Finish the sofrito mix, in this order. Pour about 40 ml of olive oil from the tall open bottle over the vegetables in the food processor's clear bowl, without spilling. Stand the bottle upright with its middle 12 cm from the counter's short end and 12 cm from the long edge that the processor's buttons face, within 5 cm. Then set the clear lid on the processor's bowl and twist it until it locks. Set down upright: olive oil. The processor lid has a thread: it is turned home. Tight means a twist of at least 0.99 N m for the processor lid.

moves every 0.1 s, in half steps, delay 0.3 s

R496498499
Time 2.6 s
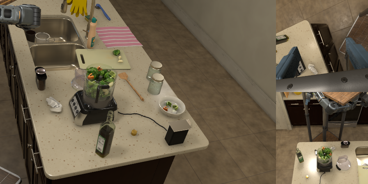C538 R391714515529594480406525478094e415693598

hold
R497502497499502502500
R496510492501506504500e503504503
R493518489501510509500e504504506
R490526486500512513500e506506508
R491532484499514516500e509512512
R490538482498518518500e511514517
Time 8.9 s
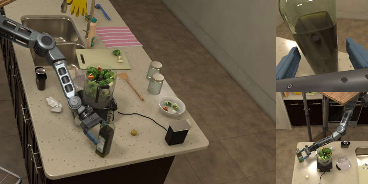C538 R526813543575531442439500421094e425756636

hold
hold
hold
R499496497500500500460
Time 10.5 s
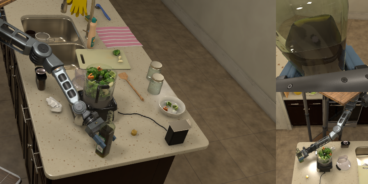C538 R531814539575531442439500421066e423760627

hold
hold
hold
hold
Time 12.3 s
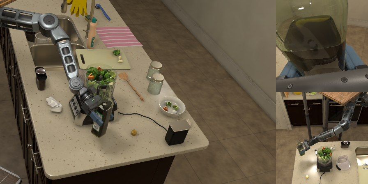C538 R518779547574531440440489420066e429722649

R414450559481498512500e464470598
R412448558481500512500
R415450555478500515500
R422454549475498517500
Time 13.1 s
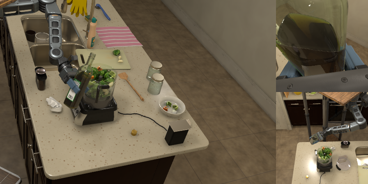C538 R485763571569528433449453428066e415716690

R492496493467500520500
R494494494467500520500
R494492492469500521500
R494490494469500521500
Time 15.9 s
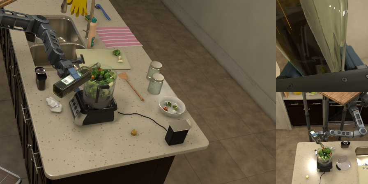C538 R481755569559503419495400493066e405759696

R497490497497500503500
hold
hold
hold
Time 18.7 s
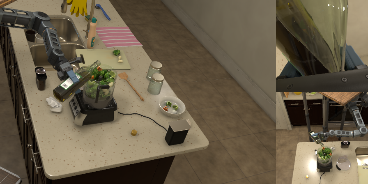C538 R481759570560508420484404478066e407753697

hold
hold
hold
hold
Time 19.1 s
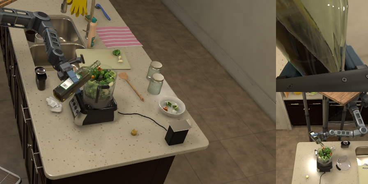C538 R481759570560508420484404478066e407753697

hold
hold
hold
hold
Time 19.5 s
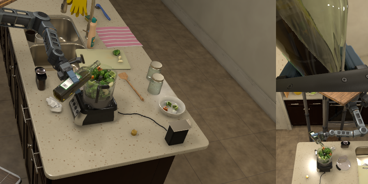C538 R481759570560508420484404478066e407753697

hold
hold
hold
hold
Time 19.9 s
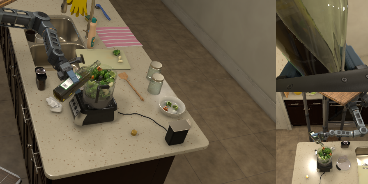C538 R481759570560508420484404478066e407753697

hold
hold
hold
hold
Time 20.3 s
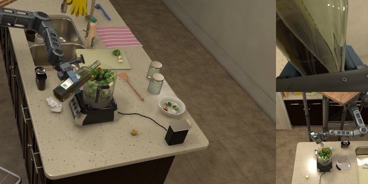C538 R481759570560508420484404478066e407753697

hold
hold
hold
hold
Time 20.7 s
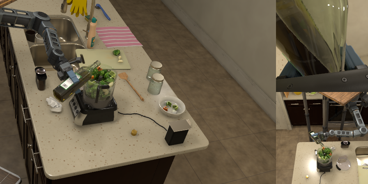C538 R481759570560508420484404478066e407753697

hold
hold
hold
hold
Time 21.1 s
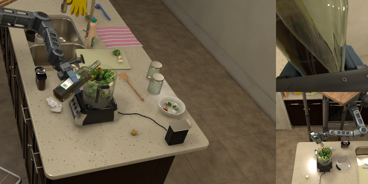C538 R481759570560508420484404478066e407753697

hold
hold
hold
hold
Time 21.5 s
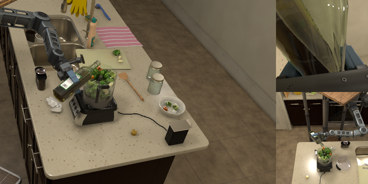C538 R481759570560508420484404478066e407753697

hold
hold
hold
hold
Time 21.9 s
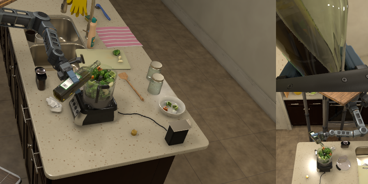C538 R481759570560508420484404478066e407753697

hold
hold
hold
hold
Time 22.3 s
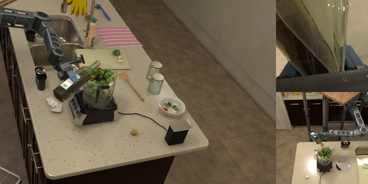C538 R481759570560508420484404478066e407753697

hold
hold
hold
hold
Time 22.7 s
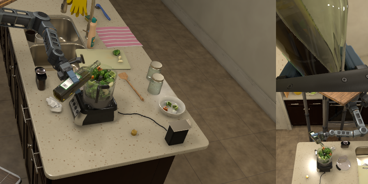C538 R481759570560508420484404478066e407753697

hold
hold
hold
hold
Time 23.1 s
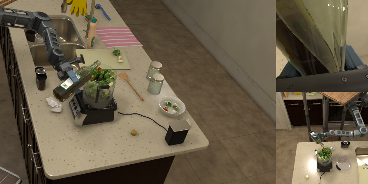C538 R481759570560508420484404478066e407753697

hold
hold
hold
hold
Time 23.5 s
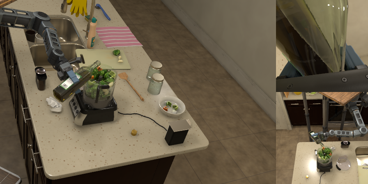C538 R481759570560508420484404478066e407753697

hold
hold
hold
hold
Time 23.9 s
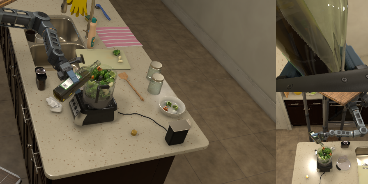C538 R481759570560508420484404478066e407753697

hold
hold
hold
hold
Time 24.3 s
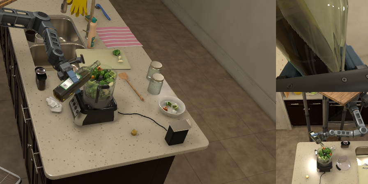C538 R481759570560508420484404478066e407753697

hold
hold
hold
hold
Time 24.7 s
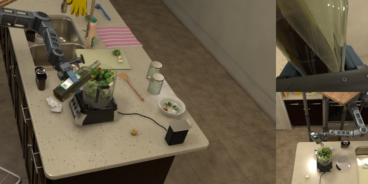C538 R481759570560508420484404478066e407753697

hold
R498496499505500498500
R499498502511500493500
R499502502517500487500
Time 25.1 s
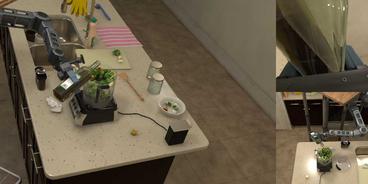C538 R481759570560508420484404478066e407753697

R499504502523500483500
R500504500527500482500
R502502501530500481500
R501502496533500480500
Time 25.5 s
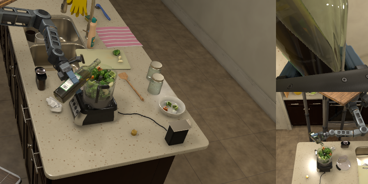C538 R481761571561512421476409467066e408748697

R503498492531500479500
R503494486530500481500
R504492482530500481500
R504490482530500481500
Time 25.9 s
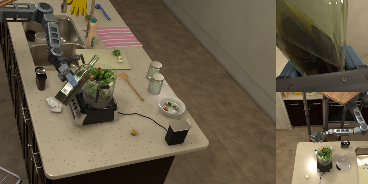C538 R482762570563520425463423448066e412735695

R503494480530500481500
R503502473528500480500
R502516463531500479500
R501538449528502480500
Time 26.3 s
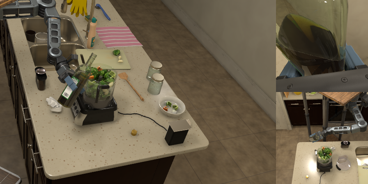C538 R484762567567526430452442434066e416721688

R496556437527502482500
R494568432522502485500e537522413
R493572428520502484500
R493576430520502486500
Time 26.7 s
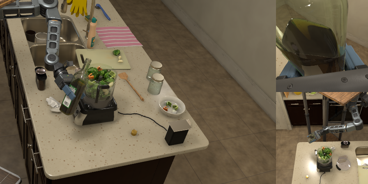C538 R484770557570529435445465424066e422718674

R493576430519502488500
R493574430519502488500
R493574434519502488500
R492566444516500491500
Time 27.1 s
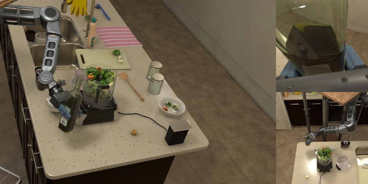C538 R484787542573530438440483422066e428727656

R493558459511500493500e501536441
R496546475508500496500e499530460
R496538486e498528476
R496534492503500499500e497528484
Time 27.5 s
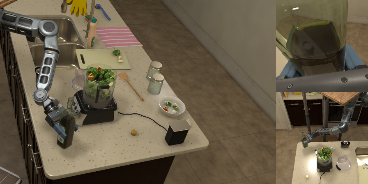C538 R483802530575531441439497421066e429736640

R494534494e496528486
R497528497
R496520499
R498508499
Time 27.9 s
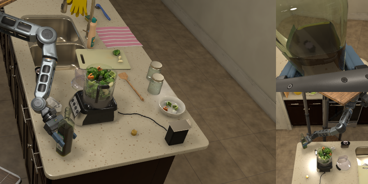C538 R482811528575531442439499421066e428742635

hold
hold
hold
hold
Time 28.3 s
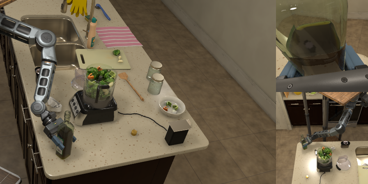C538 R483814528575531442439500421066e428745635

hold
R496500499500500500528
hold
hold
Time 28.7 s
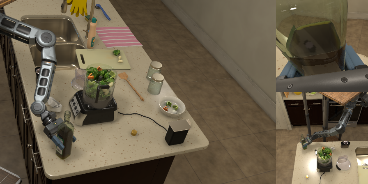C538 R482814527575531442439500421066e428745635

hold
hold
R498496499
hold
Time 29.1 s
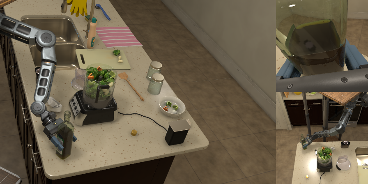C538 R482814528575531442439500421084e428745635

hold
R493494502
R482490510
R464480524
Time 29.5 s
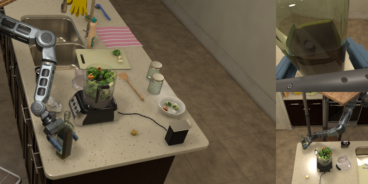C538 R482814528575531442439500421094e428745635

R444470540
R428464553e501468558
R427462563502502501500e499460563
R434462572e495460570
